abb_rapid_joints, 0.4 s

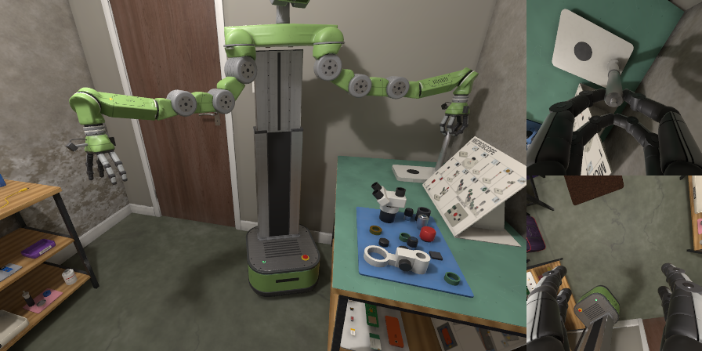R joints 58 44 37 21 145 124 -154, 432 -696 998, 15 2 -99, -58 -81 -10, 126, tips 18 -74 147, 18 74 147, -18 74 147, -18 -74 147. L joints 81 61 13 29 139 127 -34, 196 816 1005, 7 0 -100, -3 100 0, 18, tips 19 16 145, 18 -18 146, -18 -5 141, -18 5 141. Torso joints 735. Base. Camera 1266 -223 1348, -90 9 -42, 11 99 -3
T_ROB_R: MoveAbsJ [58.2,44.3,37.3,21.5,144.8,123.9,-154.0], vmax, fine, tool0;
T_ROB_R: g_MoveTo 126.1;
T_ROB_R: Set_thumb [18.4,-73.8,146.7];
T_ROB_R: Set_index [18.4,73.6,146.7];
T_ROB_R: Set_middle [-18.4,73.6,146.7];
T_ROB_R: Set_ring [-18.4,-73.6,146.7];
T_ROB_L: MoveAbsJ [81.1,60.8,13.0,28.6,139.2,126.7,-33.6], vmax, fine, tool0;
T_ROB_L: g_MoveTo 17.9;
T_ROB_L: Set_thumb [18.8,16.3,145.2];
T_ROB_L: Set_index [18.4,-17.6,145.8];
T_ROB_L: Set_middle [-18.4,-5.0,141.1];
T_ROB_L: Set_ring [-18.4,4.8,140.9];
Set_torso [734.9];
Set_base [0.0,0.0,0.0];

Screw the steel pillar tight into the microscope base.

T_ROB_R: MoveAbsJ [58.2,44.4,37.2,21.4,144.9,123.9,-153.9], vmax, fine, tool0;
T_ROB_L: MoveAbsJ [81.0,59.9,21.0,18.0,137.9,127.1,-88.0], vmax, fine, tool0;
T_ROB_L: g_MoveTo 3.0;
T_ROB_L: Set_thumb [18.8,-8.8,132.1];
T_ROB_L: Set_index [18.4,20.4,124.8];
T_ROB_L: Set_middle [-18.4,18.6,126.5];
T_ROB_L: Set_ring [-18.4,-17.2,127.9];
Set_base [0.0,0.1,0.0];
